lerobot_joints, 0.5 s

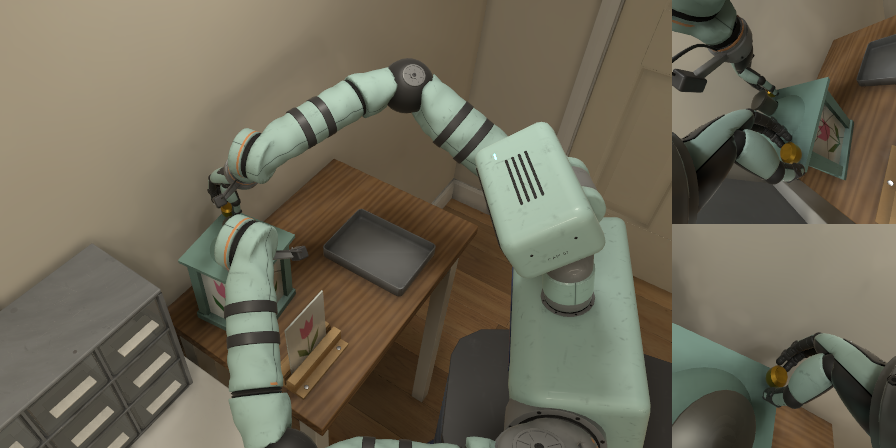R joints 129 52 -108 81 111 -89 117, 663 -180 197, -1 2 -100, 82 -58 -2, 34, tips 13 16 104, 20 63 105, 5 63 105. L joints 94 33 -44 87 100 -98 47, 576 -32 199, 0 1 -100, -63 78 1, 34, tips 13 -16 105, 20 -62 105, 5 -63 105. Torso joints 154. Base. Camera 282 552 990, 16 -67 -72, -97 -23 0
{"right_j1.pos": 128.6, "right_j2.pos": 51.6, "right_j3.pos": -107.6, "right_j4.pos": 80.6, "right_j5.pos": 111.2, "right_j6.pos": -89.4, "right_j7.pos": 116.7, "right_grip.pos": 43, "right_thumb_x.pos": 12.9, "right_thumb_y.pos": 15.8, "right_thumb_z.pos": 104.4, "right_index_x.pos": 19.8, "right_index_y.pos": 62.8, "right_index_z.pos": 105.3, "right_middle_x.pos": 5.2, "right_middle_y.pos": 62.6, "right_middle_z.pos": 105.3, "left_j1.pos": 93.5, "left_j2.pos": 32.8, "left_j3.pos": -43.6, "left_j4.pos": 87.3, "left_j5.pos": 100.3, "left_j6.pos": -98.2, "left_j7.pos": 46.9, "left_grip.pos": 42, "left_thumb_x.pos": 12.7, "left_thumb_y.pos": -16.3, "left_thumb_z.pos": 104.5, "left_index_x.pos": 20.3, "left_index_y.pos": -62.2, "left_index_z.pos": 105.3, "left_middle_x.pos": 5.0, "left_middle_y.pos": -62.7, "left_middle_z.pos": 104.8, "t1.pos": 153.5, "forward.pos": 0.0, "left.pos": 0.0, "turn_left.pos": 0.0}

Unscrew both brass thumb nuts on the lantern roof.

{"right_j1.pos": 129.7, "right_j2.pos": 29.0, "right_j3.pos": -122.7, "right_j4.pos": 47.1, "right_j5.pos": 150.0, "right_j6.pos": -121.7, "right_j7.pos": 159.2, "right_grip.pos": 43, "right_thumb_x.pos": 12.4, "right_thumb_y.pos": 15.6, "right_thumb_z.pos": 104.4, "right_index_x.pos": 19.8, "right_index_y.pos": 62.8, "right_index_z.pos": 105.3, "right_middle_x.pos": 5.1, "right_middle_y.pos": 62.7, "right_middle_z.pos": 105.3, "left_j1.pos": 96.3, "left_j2.pos": 23.7, "left_j3.pos": -35.7, "left_j4.pos": 60.5, "left_j5.pos": 131.2, "left_j6.pos": -114.3, "left_j7.pos": -8.9, "left_grip.pos": 42, "left_thumb_x.pos": 12.4, "left_thumb_y.pos": -16.1, "left_thumb_z.pos": 104.5, "left_index_x.pos": 20.3, "left_index_y.pos": -61.8, "left_index_z.pos": 105.2, "left_middle_x.pos": 5.1, "left_middle_y.pos": -63.2, "left_middle_z.pos": 105.0, "t1.pos": 153.7, "forward.pos": 0.1, "left.pos": 0.2, "turn_left.pos": 0.0}
